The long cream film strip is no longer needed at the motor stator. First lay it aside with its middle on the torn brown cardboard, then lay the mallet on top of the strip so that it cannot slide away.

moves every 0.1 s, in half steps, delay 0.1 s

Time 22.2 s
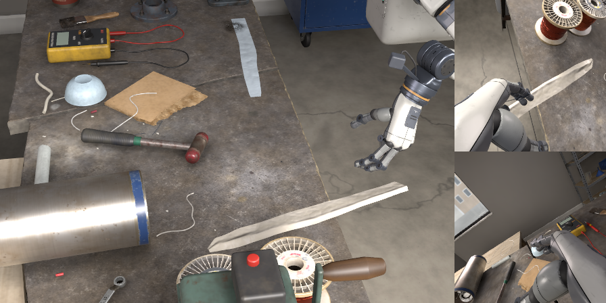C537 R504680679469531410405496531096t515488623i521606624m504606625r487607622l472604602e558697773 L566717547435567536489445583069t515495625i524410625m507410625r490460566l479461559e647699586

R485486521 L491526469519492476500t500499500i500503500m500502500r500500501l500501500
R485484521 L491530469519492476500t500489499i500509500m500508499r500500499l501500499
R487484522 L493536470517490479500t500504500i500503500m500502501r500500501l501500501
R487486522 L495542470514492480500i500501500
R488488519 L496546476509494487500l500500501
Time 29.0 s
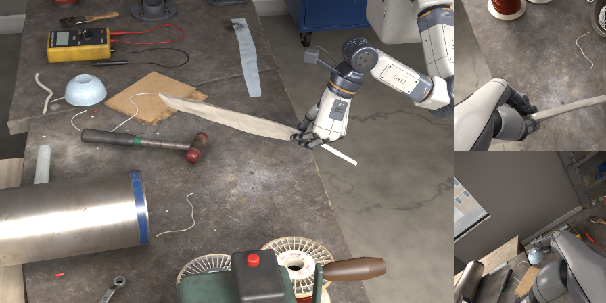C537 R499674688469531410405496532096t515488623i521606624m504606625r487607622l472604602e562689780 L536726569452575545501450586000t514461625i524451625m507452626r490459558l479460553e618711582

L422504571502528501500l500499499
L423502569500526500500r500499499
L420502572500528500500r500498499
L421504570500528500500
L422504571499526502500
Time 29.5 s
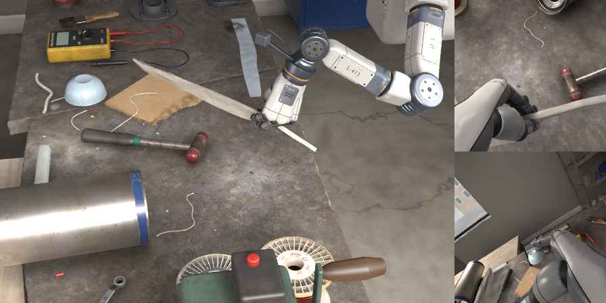C537 R499674688469531410405496532096t515488623i521606624m504606625r487607622l472604602e562689780 L513727590467575557526449582000t514461625i524451625m507452626r490457556l478459551e594709582

L422504571501526503500
L420504572500526500500
L420506572499526497500
L424508567497522496500
L425512565495518493500
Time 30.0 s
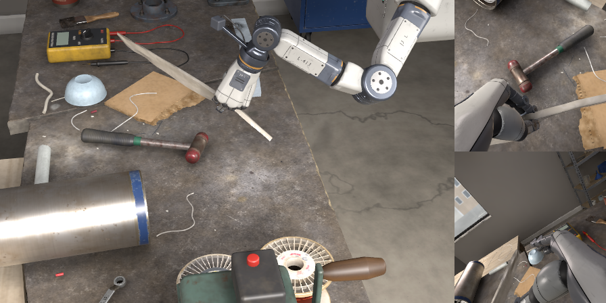C537 R499674688469531410405496532096t515488623i521606624m504606625r487607622l472604602e562689780 L492729610483576563544449574000t514461625i524451625m507452626r490457556l478459551e572706594

L425518561493514487500
L429524556490510484500
L438524548487504482500
L451522536487502485500
L469516522492500489500
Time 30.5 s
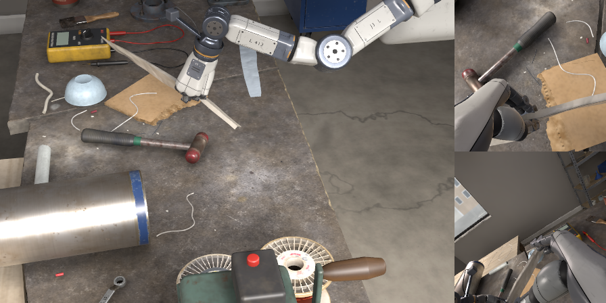C537 R499674688469531410405496532096t515488623i521606624m504606625r487607622l472604602e562689780 L476734624499581558545449573000t514461625i524451625m507452626r490457556l478459551e555696609

L487510509496498496500
hold
hold
L500500500500500500500
hold
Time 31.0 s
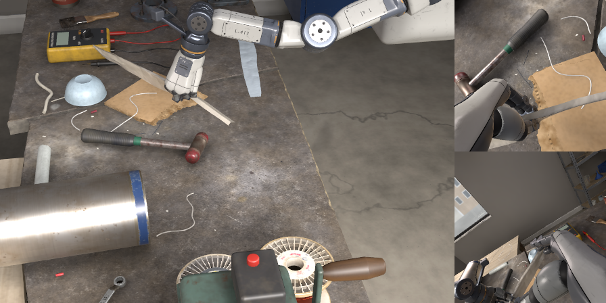C537 R499674688469531410405496531096t515488623i521606624m504606625r487607622l472604602e562689780 L472736627503584555543450575000t514461625i524451625m507452626r490457556l478459551e550690616

hold
hold
Li498507498
hold
hold
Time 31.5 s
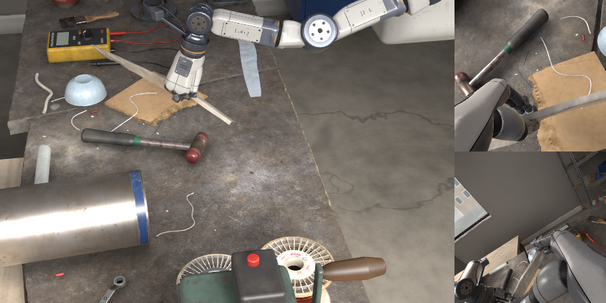C537 R499674688469531410405496531096t515488623i521606624m504606625r487607622l472604602e562689780 L472736627503584555543450575000t514461625i524452625m507453625r490457556l478459551e550690616

hold
hold
hold
hold
hold
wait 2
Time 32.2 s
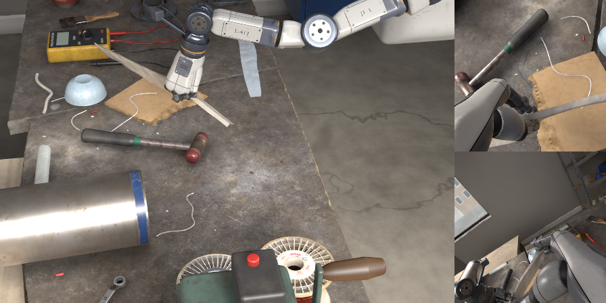C537 R499674688469531410405496531096t515488623i521606624m504606625r487607622l472604602e562689780 L472736627503584555543450575000t514461625i524452625m507453625r490457556l478459551e550690616

hold
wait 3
L500508500499500497500
L500518500497498496500
L499528502495498493500
L500536500496496491500
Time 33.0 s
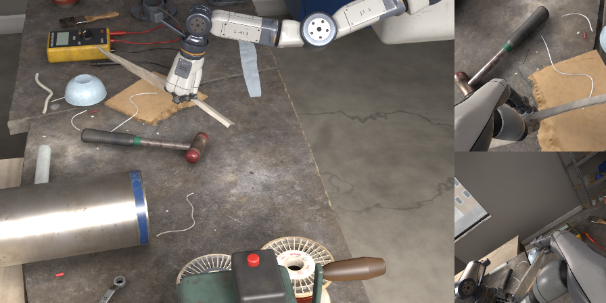C537 R499674688469531410405496531096t515488623i521606624m504606625r487607622l472604602e562689780 L472738627504584554542450576000t514461625i524452625m506453625r490457556l478459551e549690617

L500532500495496493500t502490496i499501499m499501498r500501502l500501501
L500522500496498496500t501499499i500493501m500492500r500501503l500501503
L502512501t501506499i499492500m500487500r500502508l500501505
Lt501508499i500488500m500487500r500501505l501501504
Li500491500l500501502
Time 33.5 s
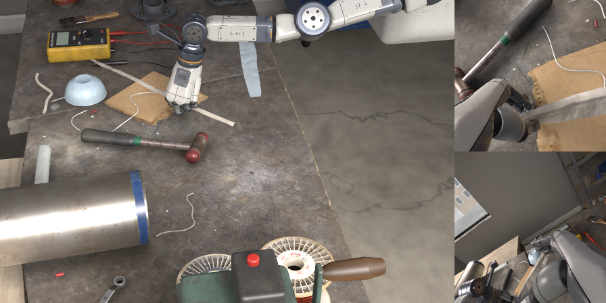C537 R499674688469531410405496531096t515488623i521606624m504606625r487607622l472604602e562689780 L472745627508586551538450578004t515463624i523446625m506443625r490459561l478460555e547687622

Lt500503500m500497500r500500502l500500502
Li500498500l500500502
Lr500500502
Lt500502500i500498500m500498500r500500502l501500502
L500498500494500504500t500507500i500493500m500493500
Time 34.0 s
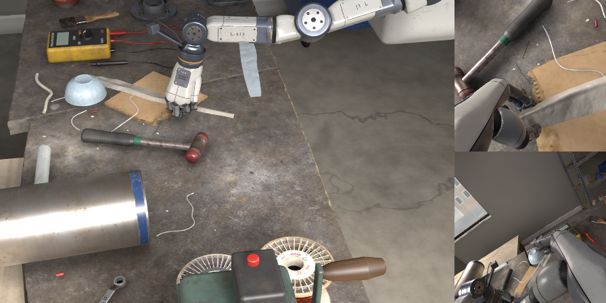C537 R499674688469531410405496531096t515488623i521606624m504606625r487607622l472604602e562689780 L472745627508586551538450578015t515468624i523438625m506438625r490459564l478460558e547687622

L499496502487500509500t500504500i500496500m500496500r500501501
L502496501482500513500t500512500i500488500m500488500l500501501
L502496501481500515500t500507500i500493500m500493500
L497498496482498513500t500509500i500491500m500491500
L492498489484498510500i500496500m500496500
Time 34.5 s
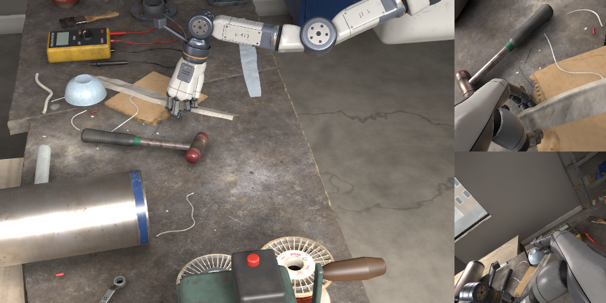C537 R499674688469531410405496531096t515488623i521606624m504606625r487607622l472604602e562689780 L472744626499592539542465584038t515479624i524427625m506426625r490460566l478461560e551696617

L488486483483498512500
L486468479482496513500
L487452478480492517500
L488440474477488520500t500499500i500501500m500501500
L492448462473486522500
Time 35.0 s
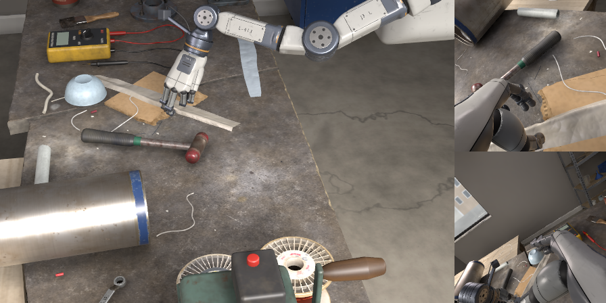C537 R499674688469531410405496531096t515488623i521606624m504606625r487607622l472604602e562689780 L468738621487596524542483589045t515483624i524423625m506423625r490460566l478461560e552696616

L495468448473486522500t500498500e512502472
L501490431473486522500t500497500i500501500m500501500e518510464
L503504421474486521500t501491499i500504500m500504499r500500498l501499498e522516464
L503514417474486521500t500496500i500502500m500502500r500499500l501500500
L502516416473486522500t501487498i499507499m500507499r500499498l500499498
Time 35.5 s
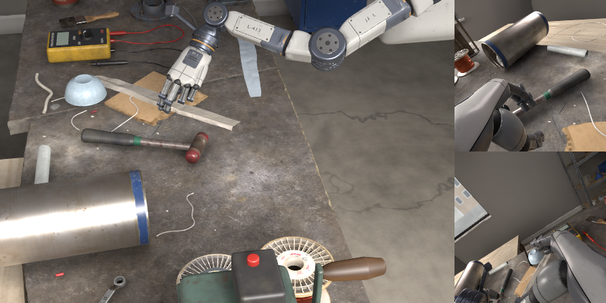C537 R499674688469531410405496531096t515488623i521606624m504606625r487607622l472604602e562689780 L467731602464593494528517594036t516477624i524426625m506426625r490460565l479461559e557698607

L502514429479488521500t499500500i500501500m500500501r500500501l500500501
L503510450485492513500t499504501m500500501
L502506470490496506500
L501504489496498503500
L501500498
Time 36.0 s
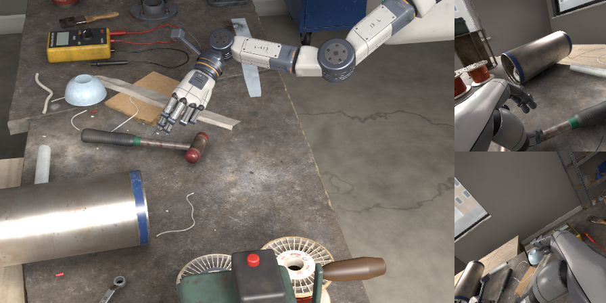C537 R499674688469531410405496531096t515488623i521606624m504606625r487607622l472604602e562689780 L467733588454586477518534592034t515477624i523428625m506427626r490460566l479461560e560701604

hold
Lt501500500i500501500m500501500
L500508500
L502520501t500498500m500502500
L504536500t500496499m500502499
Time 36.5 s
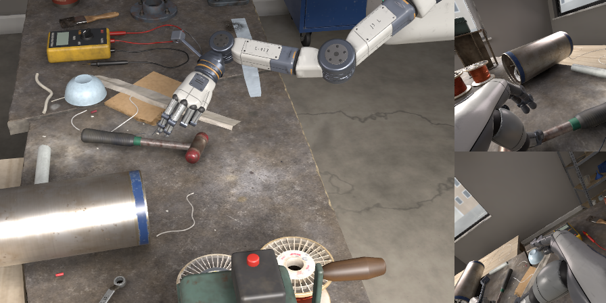C537 R499674688469531410405496531096t515488623i521606624m504606625r487607622l472604602e562689780 L467735587453585477517534592035t515478625i523429625m506428626r490460566l479461560e560701604

L506546501t500491498i500503499m500504498r500500498l500500498
L504546500t500495500i500504500m500505500r500500501l500501500
L500538500r500500501l500500501
L500526500t500499501i500503501m500503501l500500501
L500510500t500497500i500504500m500505500
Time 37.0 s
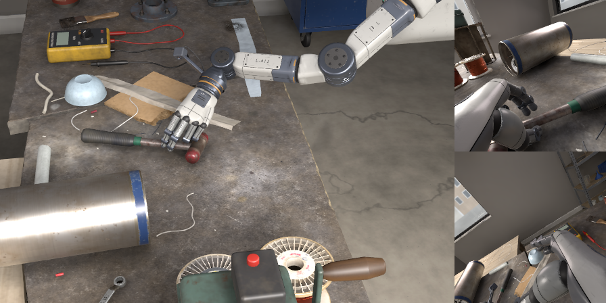C537 R499674688469531410405496531096t515488623i521606624m504606625r487607622l472604602e562689780 L468746587453585477517534592023t515471624i523433625m506434625r490460566l479461560e561705606

Lt500496500i500504500m500505500
Lt500496500i500505500m500505500
Lt500501500i500504500m500505500
Li500505500m500505500
Li500503500m500500499
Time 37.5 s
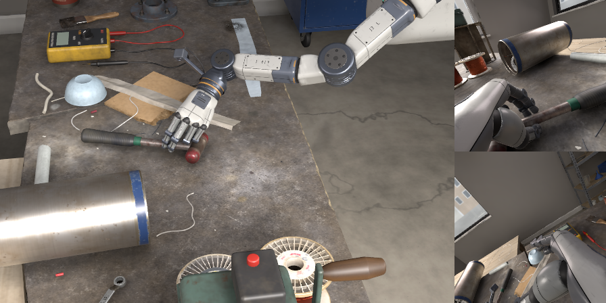C537 R499674688469531410405496531096t515488623i521606624m504606625r487607622l472604602e562689780 L468746588453585477517534592015t516470624i524439625m506440626r490460566l478461560e561705606

Lt500489497i499504499m500504498r500500499l500500499
Lt501479494i499507497m499508496r500500497l501500497
Lt502473490i498511496m499511495
Li498511496m499511495r500500497l501499497
Lt502483494i499508497m500508496r500500497l501500497
Lr500500497
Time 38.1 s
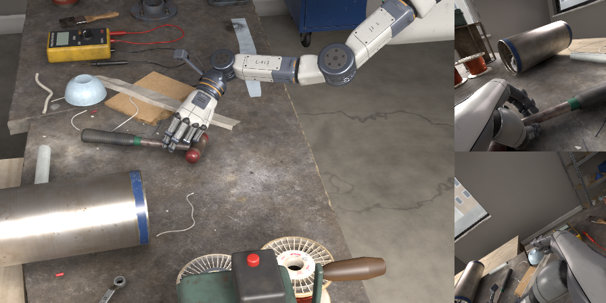C537 R499674688469531410405496531096t515488623i521606624m504606625r487607622l472604602e562689780 L468746588453585477517534592012t515467624i523440625m506441625r490460562l479460556e561705607

Lr500500497l500500498
Lr500500497l500500498
L501492503
L499480506500502500500m499508497r500499497l500499498
L497458514500504500500t502481493e498486486
L498434521499506502500t502478493i498510497m499510496e495480482
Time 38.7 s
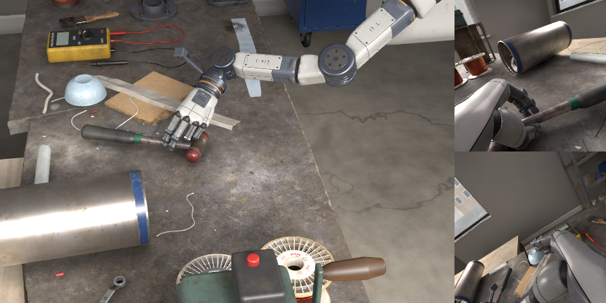C537 R499674687469531410405496531096t515488623i521606624m504606625r487607622l472604602e562689780 L468743589453586478519534592012t515468624i524440625m506441625r491459557l479460552e561704605

L500426531500508500500t502476491i498511496m500511494r499499499l500499499
L500430540500508500500t503475491m500512494
L498444553500512500500i498512496r499499499l500499499
L497460565500516500500r500498499
L495476582500520500500
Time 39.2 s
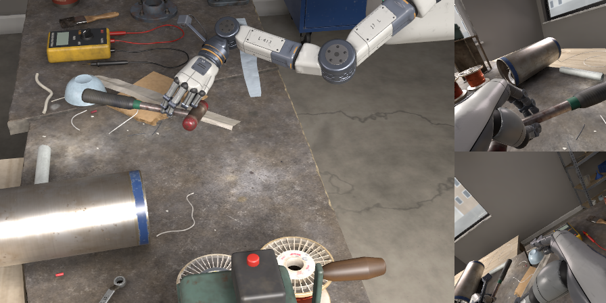C537 R499674688469531410405496531096t515488623i521606624m504606625r487607622l472604602e562689780 L467728599451585482526534590012t516467624i524440625m507441625r490458556l478458551e560701603

L495488596498522499500e489502521
L494498602498524499500e487502527
L493500599501524498500e487504531
L488510588501520498500e486504538
L479520574500516500500e483502543
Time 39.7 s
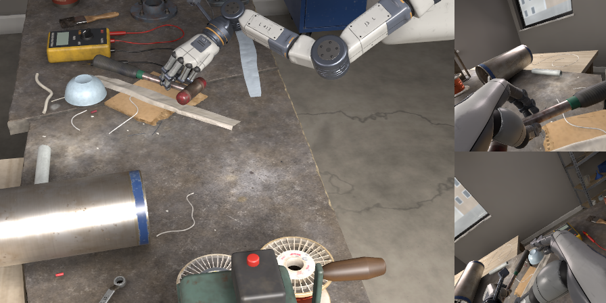C537 R499674688469531410405496531096t515488623i521606624m504606625r487607622l472604602e562689780 L465727625449586492544534583012t516467624i524440625m507441626r490457556l478458551e557702610

L471530559500510500500e483500547
L464538545500506500500e480498553
L468536533e484494550
L477526520
L487512509
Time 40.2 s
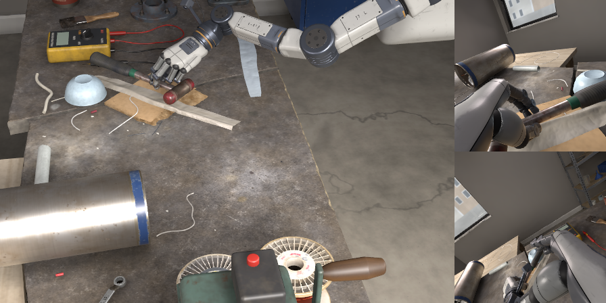C537 R499674688469531410405496531096t515488623i521606624m504606625r487607622l472604602e562689780 L457737638449586495550534580012t516467624i524440625m507441626r490457556l478458551e552702625

L495504502
hold
hold
L502498501
L500502500498500499500
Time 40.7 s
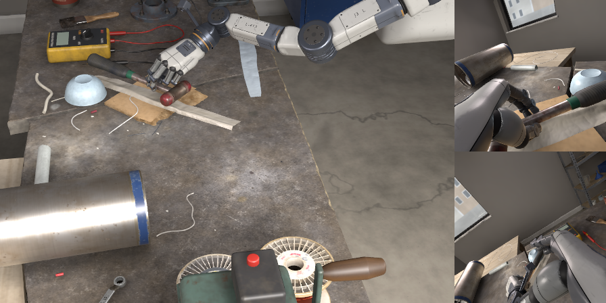C537 R499674688469531410405496531096t515488623i521606624m504606625r487607622l472604602e562689780 L456738639449586495550534580012t516467624i524440625m507441626r490457556l478458551e552701626

L499508502499500497500
L497516505497498496500
L497524505497498496500t502481494i498509497m499509496
L498520504497498496500t501494498i499503499m500503499
L499512502497498496500t500501500i500499500m500499500
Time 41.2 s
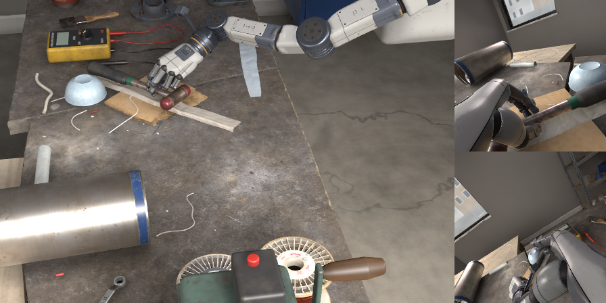C537 R499674688469531410405496531096t515488623i521606624m504606625r487607622l472604602e562689780 L455743639451587493550534580012t516468624i524440625m507441626r490457556l478458551e552701630

L499504502t500503500i500497500m500497500
Lt500504500i500494500m500494500
Lt500512499i500487500m500485499r500502504l500501504
L502502501t500510500m500488500r500501504l500501503
Lt500506500i500493500r500502507l501502506
